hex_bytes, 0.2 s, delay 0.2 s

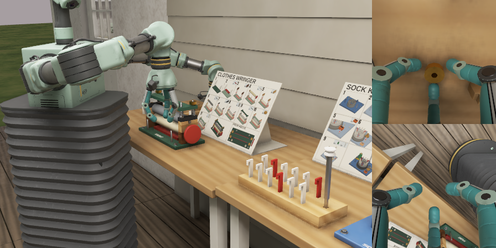R -80 327 1203, 0 100 0, -72 0 69, 40, tips 0 -28 146, 24 14 146, -24 14 146. L 131 551 2001, 0 100 0, -88 0 47, 42, tips 0 29 146, 25 -15 146, -25 -15 147. Base. Camera 566, -1 28 96, 100 3 0

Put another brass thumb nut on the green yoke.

800800800800800800B82800800800800800800800800800800800800800800800DBB80079D7ED79783A7E48688417E4800800800
